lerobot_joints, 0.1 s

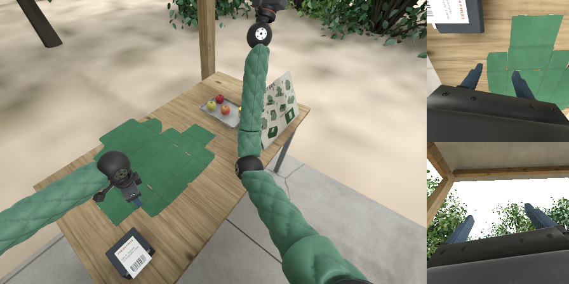R joints 61 19 20 89 75 13 45, 812 -702 756, 23 -49 84, -97 -10 21, 110. L joints 90 31 -90 112 87 -90 -7, 692 6 169, 5 0 -100, 100 4 5, 65. Torso joints 617. Base. Camera 244 -53 843, 56 -37 -74, -56 -83 -1
{"right_j1.pos": 61.2, "right_j2.pos": 18.6, "right_j3.pos": 19.6, "right_j4.pos": 89.2, "right_j5.pos": 74.6, "right_j6.pos": 12.7, "right_j7.pos": 44.8, "right_grip.pos": 100, "left_j1.pos": 89.9, "left_j2.pos": 31.4, "left_j3.pos": -90.1, "left_j4.pos": 112.0, "left_j5.pos": 86.6, "left_j6.pos": -89.5, "left_j7.pos": -6.8, "left_grip.pos": 59, "t1.pos": 617.4, "forward.pos": 0.0, "left.pos": 0.0, "turn_left.pos": 0.0}

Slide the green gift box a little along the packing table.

{"right_j1.pos": 58.4, "right_j2.pos": 26.5, "right_j3.pos": 14.5, "right_j4.pos": 90.0, "right_j5.pos": 72.5, "right_j6.pos": 4.0, "right_j7.pos": 47.1, "right_grip.pos": 100, "left_j1.pos": 89.8, "left_j2.pos": 31.4, "left_j3.pos": -90.1, "left_j4.pos": 112.0, "left_j5.pos": 86.6, "left_j6.pos": -89.5, "left_j7.pos": -6.9, "left_grip.pos": 59, "t1.pos": 617.4, "forward.pos": 0.0, "left.pos": 0.0, "turn_left.pos": 0.0}
